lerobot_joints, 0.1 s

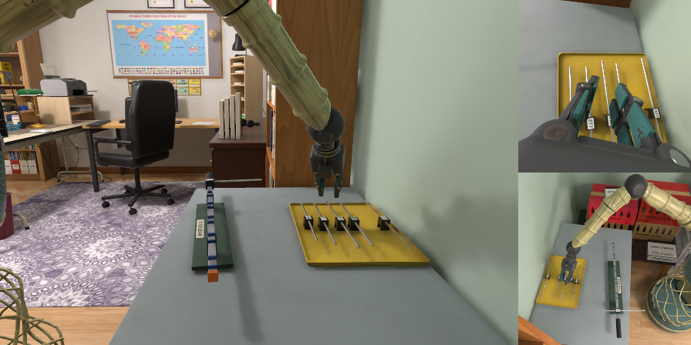R joints 126 25 7 83 28 -23 97, 947 -340 114, 47 36 -81, 62 -78 1, 30. Torso joints 563. Camera 310 -981 383, 52 82 -25, 85 -53 0
{"j1.pos": 125.6, "j2.pos": 24.5, "j3.pos": 6.6, "j4.pos": 82.8, "j5.pos": 27.6, "j6.pos": -23.4, "j7.pos": 97.5, "grip.pos": 27, "t1.pos": 563.2}

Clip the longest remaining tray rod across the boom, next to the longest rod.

{"j1.pos": 119.1, "j2.pos": 27.0, "j3.pos": 8.3, "j4.pos": 68.9, "j5.pos": 23.6, "j6.pos": -37.4, "j7.pos": 91.9, "grip.pos": 27, "t1.pos": 563.5}
